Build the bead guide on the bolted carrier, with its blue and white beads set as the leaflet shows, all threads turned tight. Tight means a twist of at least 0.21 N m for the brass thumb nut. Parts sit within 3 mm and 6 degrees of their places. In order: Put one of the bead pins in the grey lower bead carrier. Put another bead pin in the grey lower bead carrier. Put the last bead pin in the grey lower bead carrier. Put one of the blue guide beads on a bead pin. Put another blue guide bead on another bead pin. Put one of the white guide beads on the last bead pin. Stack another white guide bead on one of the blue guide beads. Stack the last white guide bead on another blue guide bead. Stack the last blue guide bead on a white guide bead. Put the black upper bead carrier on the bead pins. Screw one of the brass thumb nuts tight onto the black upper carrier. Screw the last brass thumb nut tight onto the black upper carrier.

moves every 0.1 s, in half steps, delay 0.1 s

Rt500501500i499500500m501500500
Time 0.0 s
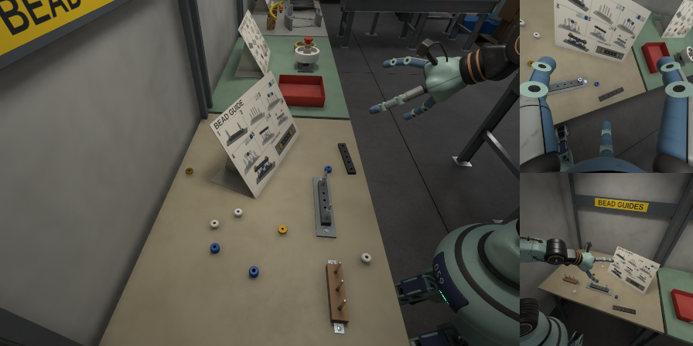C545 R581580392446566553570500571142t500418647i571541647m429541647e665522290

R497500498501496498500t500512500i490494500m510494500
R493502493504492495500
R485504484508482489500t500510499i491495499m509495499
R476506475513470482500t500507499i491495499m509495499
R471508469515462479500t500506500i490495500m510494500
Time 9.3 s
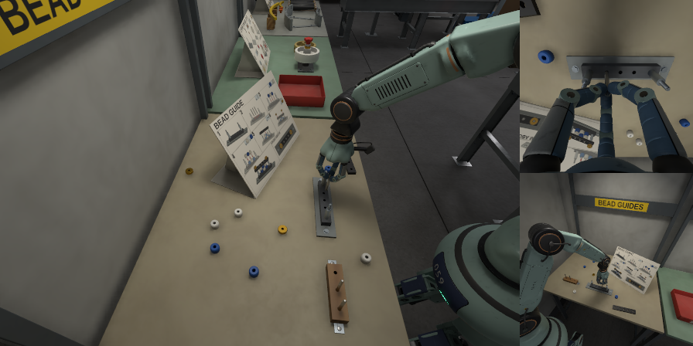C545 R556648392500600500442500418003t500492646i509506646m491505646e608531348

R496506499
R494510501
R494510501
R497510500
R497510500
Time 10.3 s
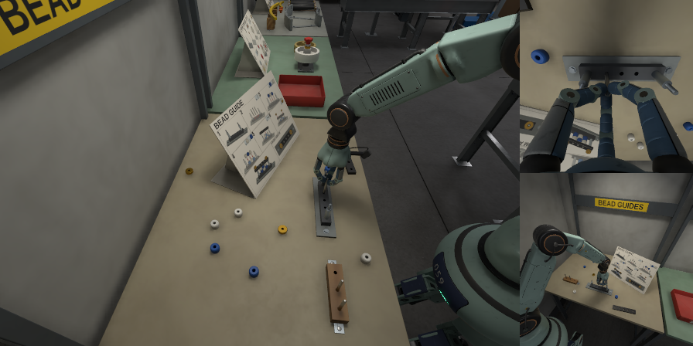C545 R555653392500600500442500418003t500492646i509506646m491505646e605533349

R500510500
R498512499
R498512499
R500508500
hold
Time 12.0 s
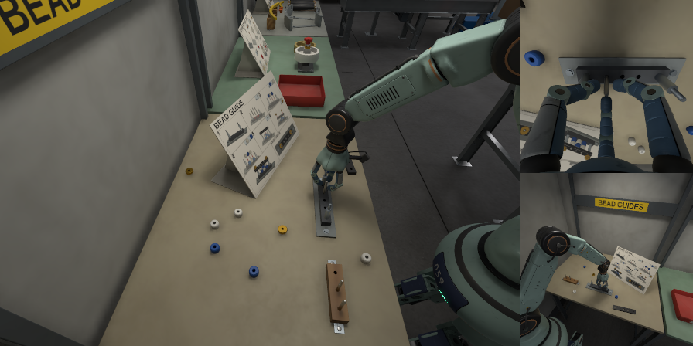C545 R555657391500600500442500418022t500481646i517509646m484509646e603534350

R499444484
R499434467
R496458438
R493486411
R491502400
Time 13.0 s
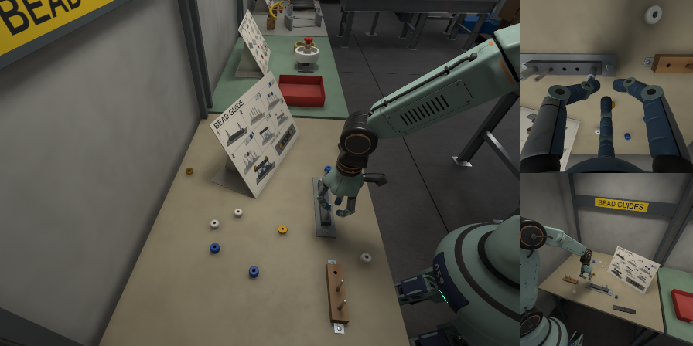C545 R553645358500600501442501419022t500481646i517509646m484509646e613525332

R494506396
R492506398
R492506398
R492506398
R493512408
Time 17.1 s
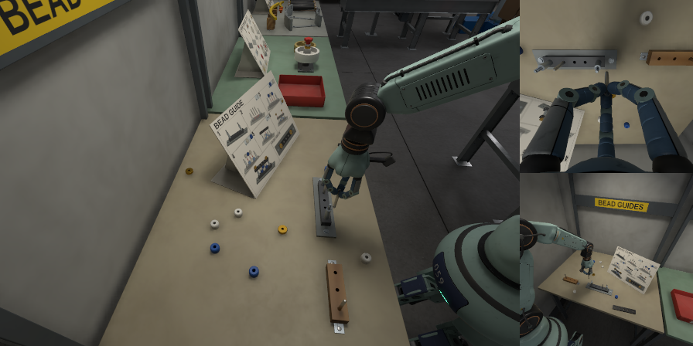C545 R553631361500600499442499418003t500491646i509505646m492505646e620522332

R506536581
R504564562
R502574538
R501566516
R500550503
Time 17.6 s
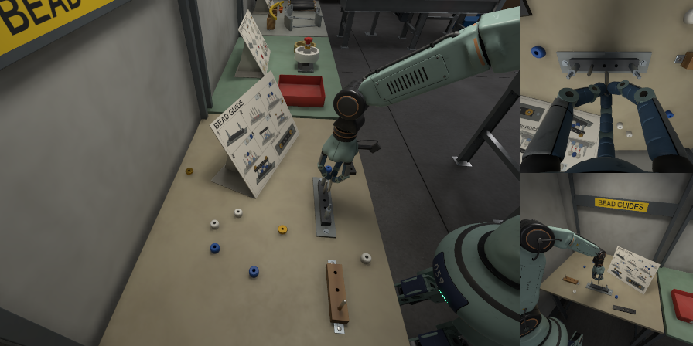C545 R554642383500600499442499419003t500491646i509505646m492505646e611527342

R500532500
R500514500
hold
hold
R500500500
R500504500
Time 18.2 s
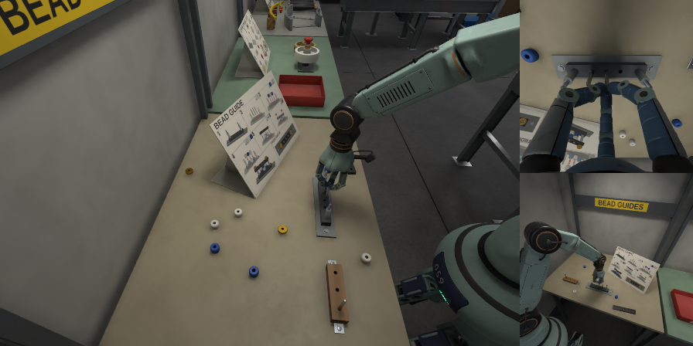C545 R554649384500600500442500419003t500491646i509505646m492505646e608530344

R497508500
R496510502
R496510502
R497510500
R498510499
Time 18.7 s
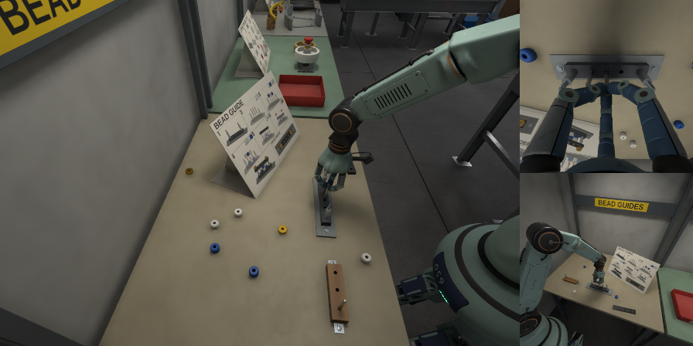C545 R554651384500600500442500419003t500491646i509505646m492505646e606531345

R500510500
R500510500
R502510501
R503510500
R500510500
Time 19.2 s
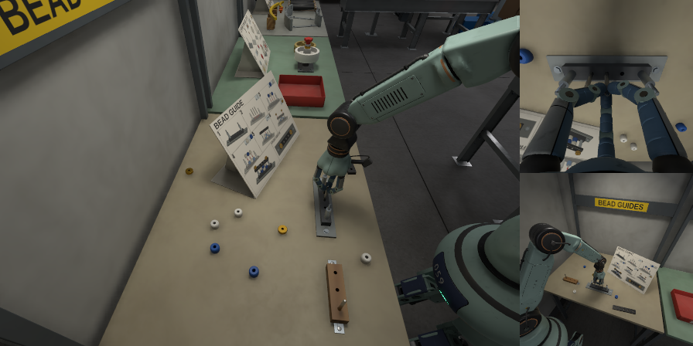C545 R554654384500600500442500418003t500491646i509505646m492505646e605532346

R500510500
R500510500
R500510500
hold
hold
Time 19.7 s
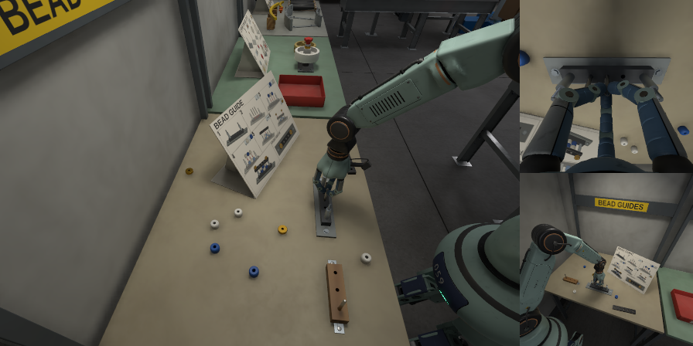C545 R554657384500600500442500419003t500491646i509505646m492505646e604533347

Rt500505498i493496497m508497496
Rt500502499i498499499m503499499
Rt500499500i501500500m499500500
Rt500497500i503501500m497501500
Rt500495500i504502500m495502500
R500502500t500491500i507505500m492505500
Rt500493500i504503500m494504500
hold
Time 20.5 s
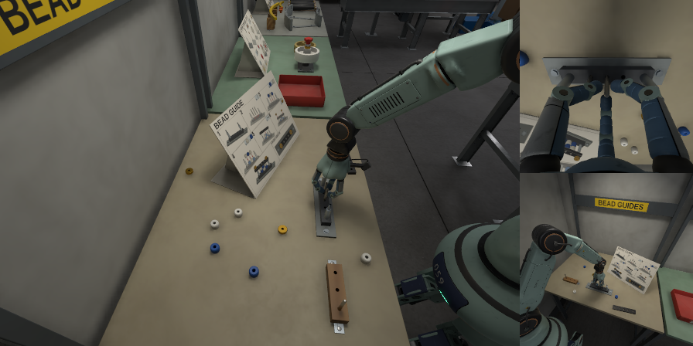C545 R554657384500600500442500419018t500483646i515509646m486508646e603533347

R500496500
R500482500
R501466496
R499452474
R496448450
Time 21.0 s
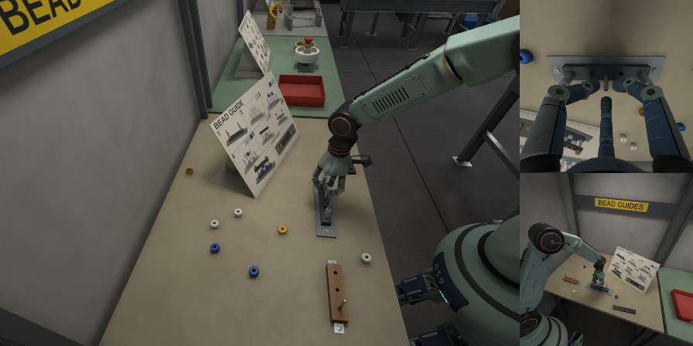C545 R554652383500600500442500419022t500481646i516509646m483510646e605532346

R494466424
R493490404
R492500395
R494502396
R492502395
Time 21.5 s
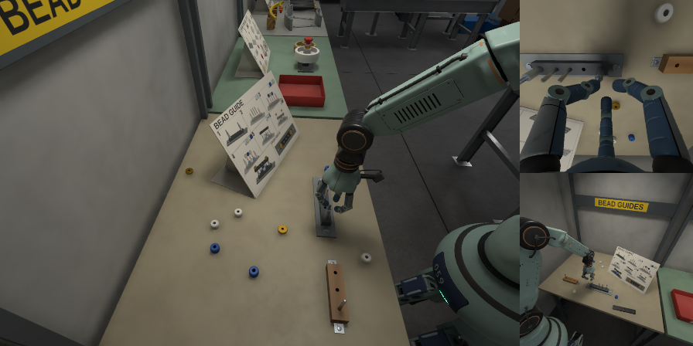C545 R552646360500600501442501419022t500481646i516509646m483510646e611526335

R494504396
R493504394
R492502395
R492502395
R494502396
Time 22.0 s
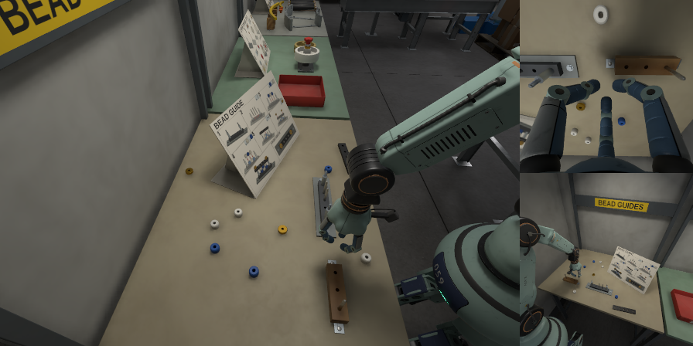C545 R550647331500600501442501418022t500481646i516509646m483510646e613524325

R494502396
R492504398
R493510404
R494516419
R497530453
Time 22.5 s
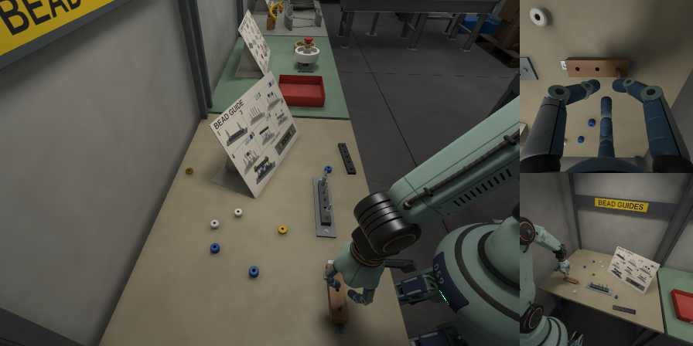C545 R549649304500600501442501418022t500481646i516509646m483510646e611525317

R499544484
R498540499
R499524502
R502512501
hold
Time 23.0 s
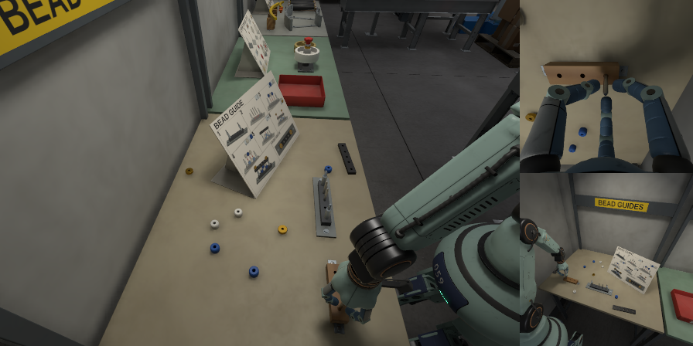C545 R548657300500600500442500418022t500481646i516509646m483510646e604529314

R500500500
hold
Rt500504500i497498500m504498500
hold
Rt500504500i497498500m504498500
Rt500504500i496498500m504498500
Rt500504500m504498500
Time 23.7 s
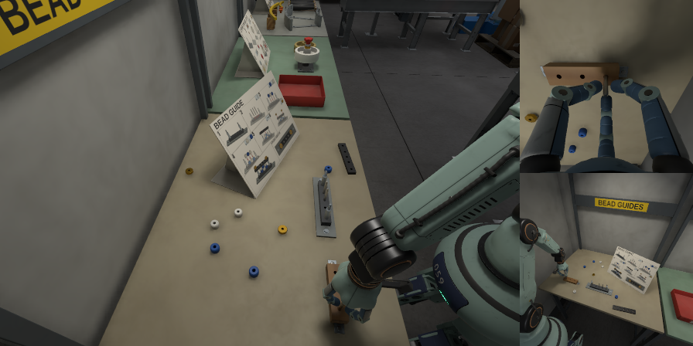C545 R548657300500600500442500418015t500485646i514508646m487508646e604529314

Rt500504500i496498500m504498500
Rt500504500i496498500m504497500
Rt500504500i496498500m504497500
Rt500501500i498499499m502499499
Rt500504497i494497496m506497496
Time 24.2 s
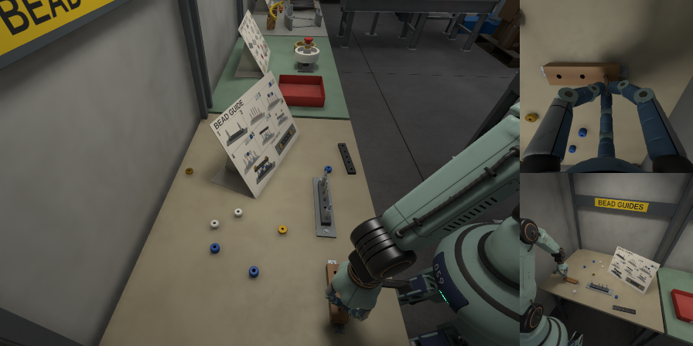C545 R548657300500600500442500418005t500490647i510506647m491505648e604529314

Rt500507495i490494493m510494493
hold
R500498500i491495495
R500486500
R499472502
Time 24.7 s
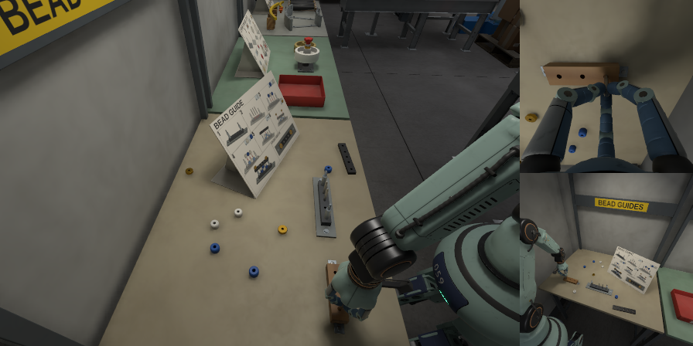C545 R548657300500600500442500418003t500490646i509505646m492504646e604529314

R501450506
R501434518
R505438551
R506452584
R506464601
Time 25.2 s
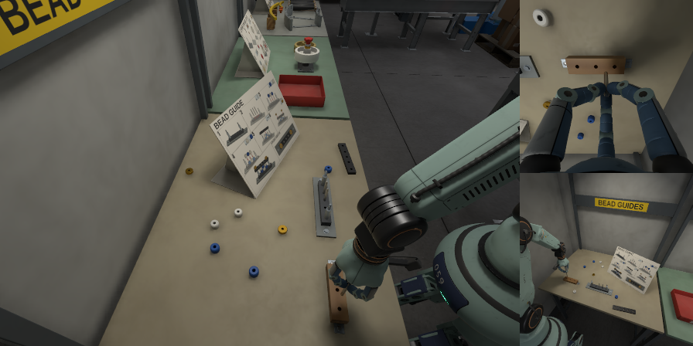C545 R549643308500600500442500418003t500490646i509505646m492504646e613524318

R508470602
R508472602
R508470605
R507470606
R505472605
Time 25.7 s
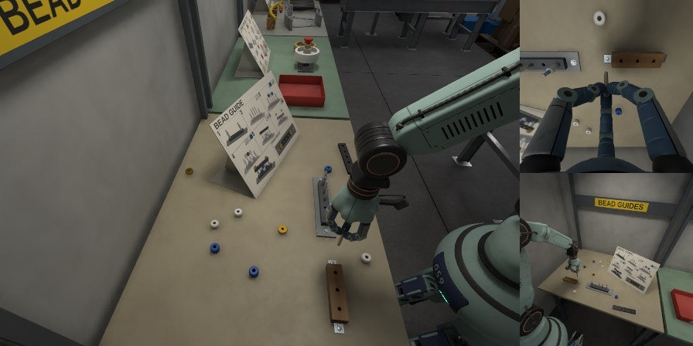C545 R551634336500600499442499418003t500490646i509505646m492504646e621521325

R507472606
R508474605
R508484605
R506502601
R504538582
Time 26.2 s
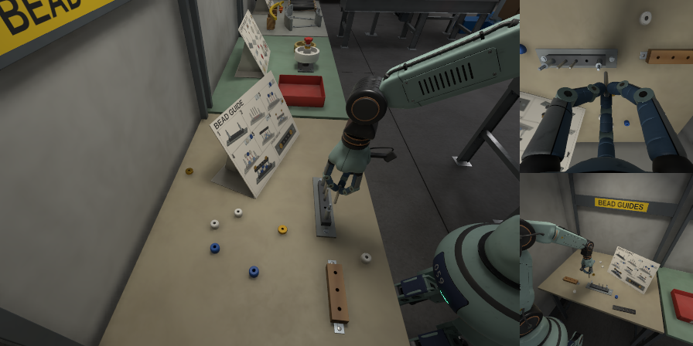C545 R553628362500600499442499418003t500490646i509505646m492504646e621521331

R504572560
R501582533
R501576516
R500554503
R500536500
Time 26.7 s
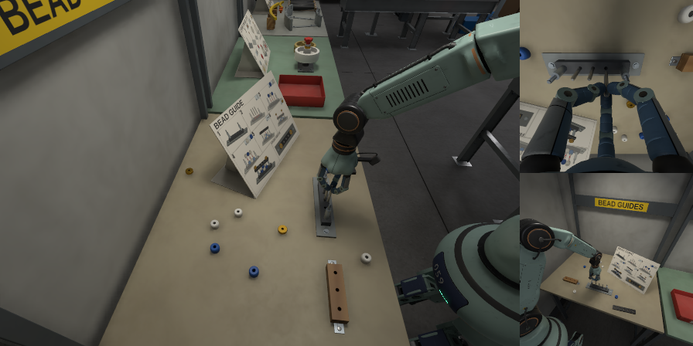C545 R554646376500600500442500418003t500490646i509505646m492504646e611527340

R500516500
hold
hold
R500500500
R498504499
R496508499
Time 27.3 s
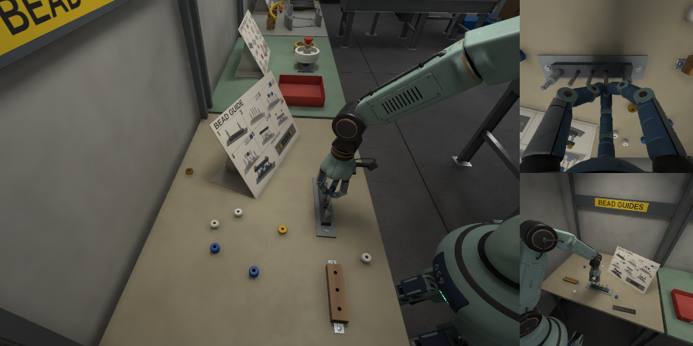C545 R554649376500600500442500418003t500490646i509505646m492504646e608529341

R496510499i492494495m509496495
R496510499
R498512499
R500512500
R500512500
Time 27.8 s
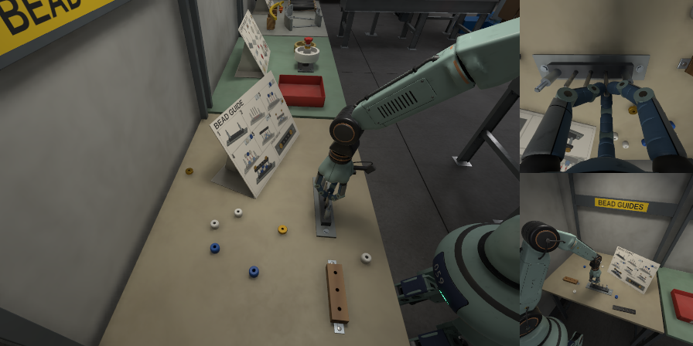C545 R553652376500600500442500418003t500490646i509504646m492505646e607530342

R500510500
R500510500
R502510501
R502512501
R500512503
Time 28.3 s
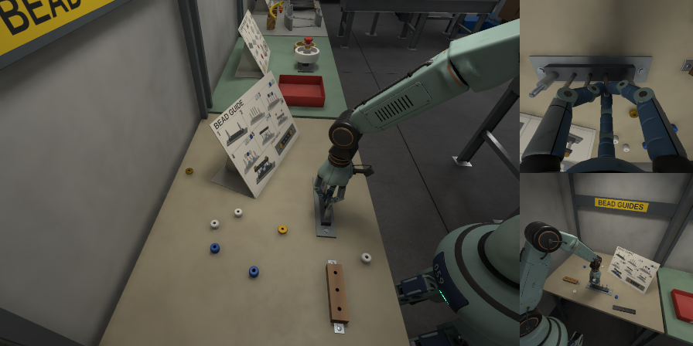C545 R553655376500600500442500418003t500490646i509504646m492505646e605531343

R499512502
R500510500
hold
hold
R500500500
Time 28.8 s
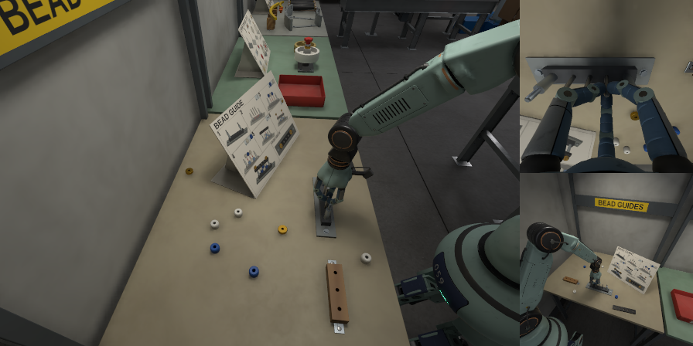C545 R553657376500600500442500419003t500490645i509504646m492505646e604532343

hold
hold
Ri491496495m508495495
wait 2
Rt500503499i495497498m504497498
Rt500499500i500499500m501500500
Rt500498500i502501500m498501500
Rt500496500i504502500m497502500
Rt500490500i509506500m490506500
Rt500484500i514509500m485509500
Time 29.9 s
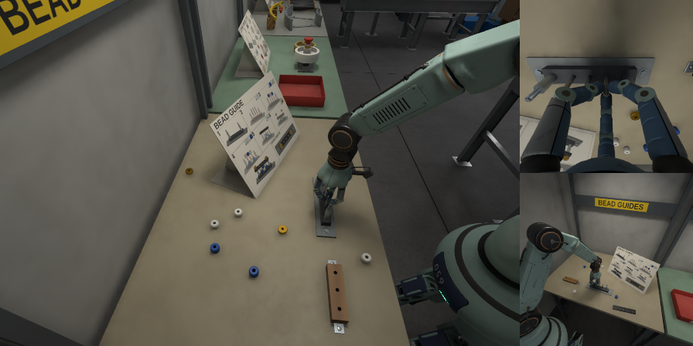C545 R553657376500600500442500418007t500488646i511505646m491505646e604532343

Ri511507500m488507500
Rt500493500
Rt500498501
hold
R500490500
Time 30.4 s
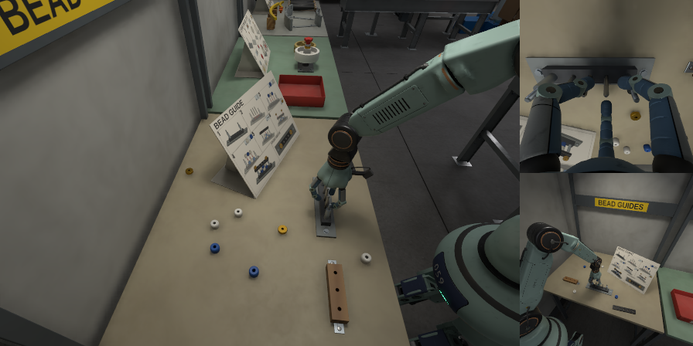C545 R553657376500600500442500419039t500472646i524513646m476514646e604532343

R500472500
R503452510
R507436525
R513444554
R520474584
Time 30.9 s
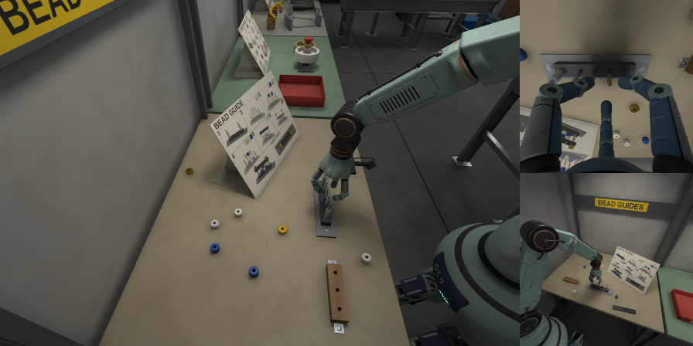C545 R553650377500600500442500418040t500472647i524514646m476514646e609529341

R525502602
R525510605
R527512606
R525514605
R524530599
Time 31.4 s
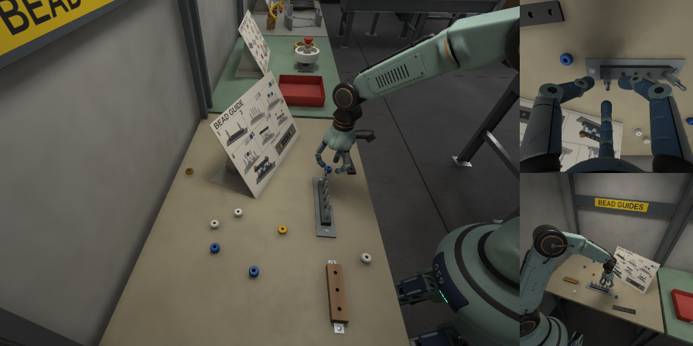C545 R560646404500600499442499418040t500472647i524514646m476514646e609532353

R521552587
R517570565
R510574537
R504564515
R501544506
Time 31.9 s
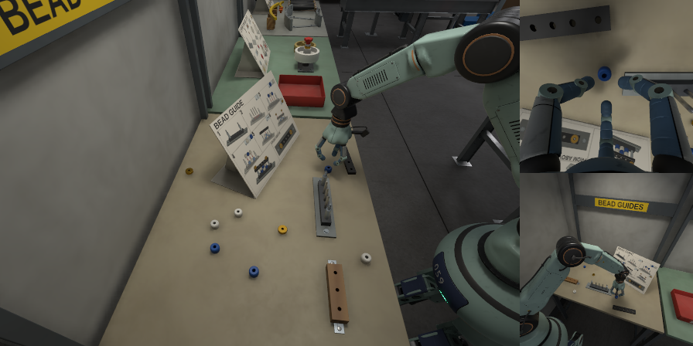C545 R565660424500600499442499418040t500472647i524514646m476514646e604544369

R500526500
hold
hold
hold
R500502500
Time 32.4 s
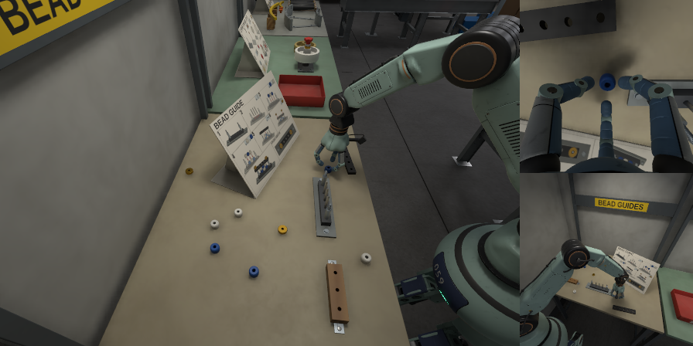C545 R565667425500600500442500418040t500472647i524514646m476514646e603547371

R500506497
R500510497
R500510497
R500510497
R500510500
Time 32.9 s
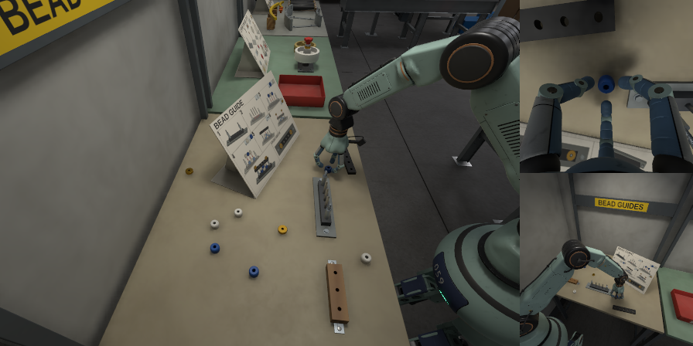C545 R565668425500600500442500419040t500472647i524514646m476514646e602547371

R500512500
R500512500
R500510500
R500510500
R500508500
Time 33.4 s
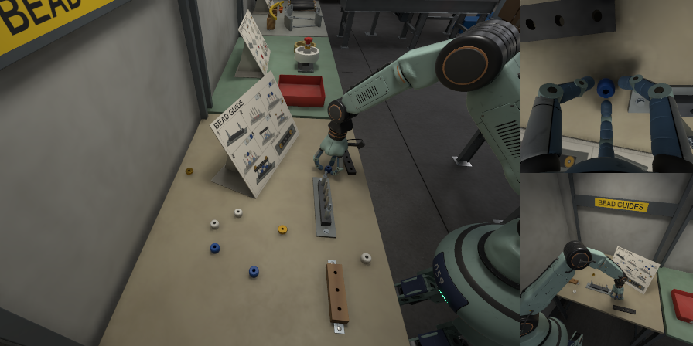C545 R565672424500600500442500419040t500472647i524514646m476514646e601549372

hold
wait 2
Rt500506500i497499501m503498501
hold
Rt500506499i496498500m504498500
Rt500506500i495497500m505497500
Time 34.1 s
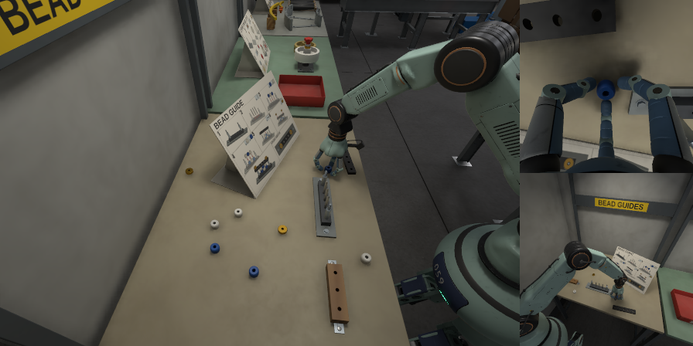C545 R565672424500600500442500419034t500476647i523513647m478513647e601549373

Rt500505500i495497500m505497500
Rt500505500i495497500m505497500
Rt500501499i499499499m501499499
Rt500504498i494496497m506496497
Rt500509496i489494494m511494494
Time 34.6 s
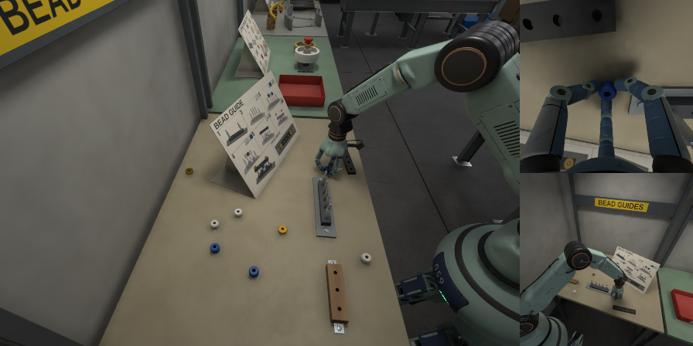C545 R565672424500600500442500419025t500482647i519511647m482510647e601549373

Rt500511495i486492493m515492493
R500492500
R500476500
R500452497
R498424489
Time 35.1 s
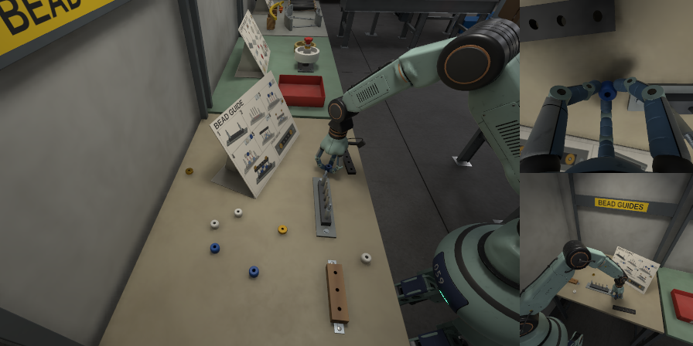C545 R565669424500600500442500419022t500483646i518510646m483509646e602548372

R494412474
R487414456
R484428437
R480448419
R477468409
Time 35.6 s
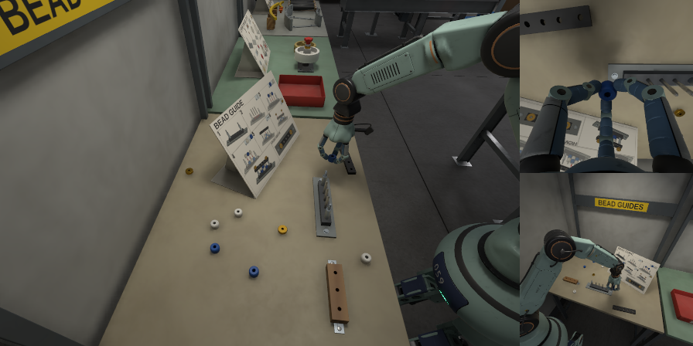C545 R562648413500600501442500419022t500483646i518510646m483509646e608536359

R475482405
R475488402
R476490404
R480492411
R482494423
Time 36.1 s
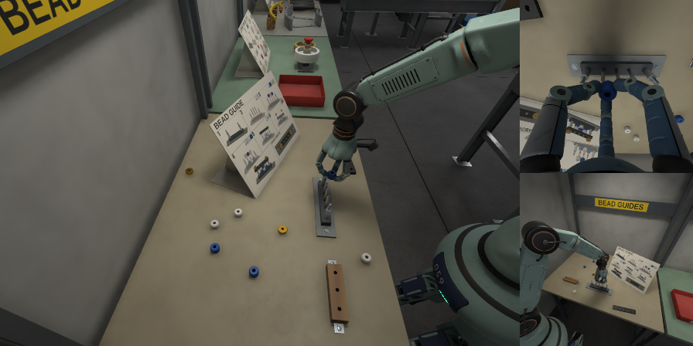C545 R556643387500600501442501419022t500483646i518510646m483509646e610529345

R486502445
R491510469
R496510485
R499506494
hold
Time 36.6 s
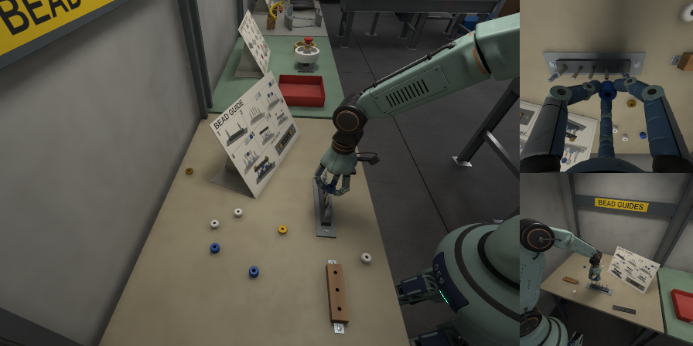C545 R553644376500600500442500419022t500483646i518510646m483509646e611527339

hold
hold
R499506502
R500516503
R500528503
R500538503
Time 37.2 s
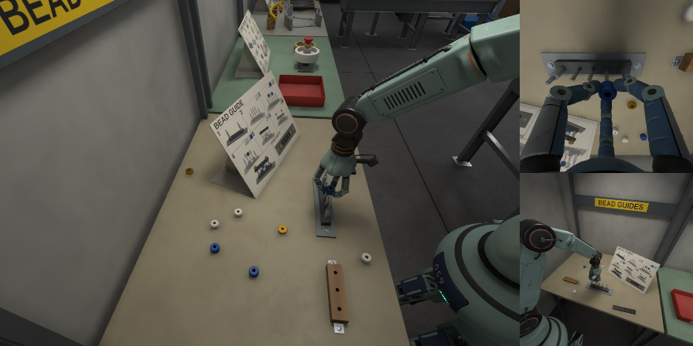C545 R553647376500600500442500418022t500483646i518510646m483509646e610528340

R500546503
R499550502
R500552500
R501552498
R501542498i486494494m514493493
